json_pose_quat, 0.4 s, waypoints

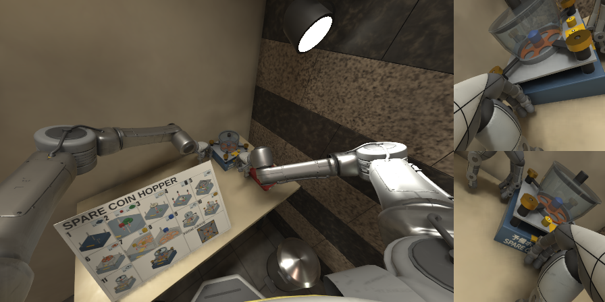R 610 -176 25, 1 0 -100, 98 19 1, 55, tips 13 16 134, 25 85 135, 6 89 136, -11 86 132. L 712 7 29, 0 0 -100, -82 57 0, 55, tips 13 -16 134, 25 -86 135, 7 -88 135, -11 -86 132. Base. Head -10 44. Camera 136 -14 648, 71 -12 -70, -17 -99 0
{"right": {"position": [0.610, -0.176, 0.025], "rotation": [0.002, 0.636, 0.771, 0.003], "gripper": 0.055, "thumb": [0.013, 0.016, 0.134], "index": [0.025, 0.085, 0.135], "middle": [0.006, 0.089, 0.136], "ring": [-0.011, 0.086, 0.132]}, "left": {"position": [0.712, 0.007, 0.029], "rotation": [0.001, 0.463, -0.886, 0.001], "gripper": 0.055, "thumb": [0.013, -0.016, 0.134], "index": [0.025, -0.086, 0.135], "middle": [0.007, -0.088, 0.135], "ring": [-0.011, -0.086, 0.132]}, "base": [0.000, 0.000, 0.000], "head": [-0.168, 0.768]}

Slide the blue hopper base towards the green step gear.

{"right": {"position": [0.612, -0.175, 0.024], "rotation": [-0.001, 0.634, 0.773, -0.001], "gripper": 0.057, "index": [0.025, 0.086, 0.135], "middle": [0.007, 0.092, 0.136]}, "left": {"position": [0.712, 0.005, 0.029], "rotation": [0.001, 0.459, -0.888, -0.001], "index": [0.027, -0.090, 0.136], "middle": [0.006, -0.086, 0.135]}, "base": [0.000, 0.000, 0.001], "head": [-0.169, 0.770]}
